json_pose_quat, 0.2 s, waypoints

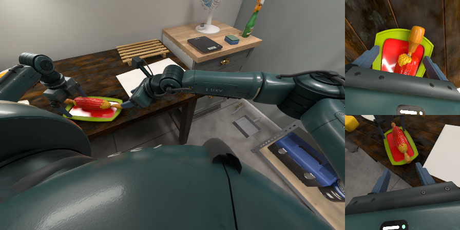R 342 276 128, -3 82 -57, 100 3 0, 64. L 301 574 28, -1 5 -100, 98 20 0, 110. Camera 98 22 442, 57 19 -80, 32 -95 0
{"right": {"position": [0.342, 0.276, 0.128], "rotation": [0.333, -0.619, -0.636, -0.320], "gripper": 0.064}, "left": {"position": [0.301, 0.574, 0.028], "rotation": [0.021, -0.633, -0.773, -0.016], "gripper": 0.110}}

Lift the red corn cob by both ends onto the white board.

{"right": {"position": [0.342, 0.277, 0.127], "rotation": [0.333, -0.619, -0.636, -0.319]}, "left": {"position": [0.306, 0.553, 0.020], "rotation": [0.014, -0.660, -0.751, -0.018]}}
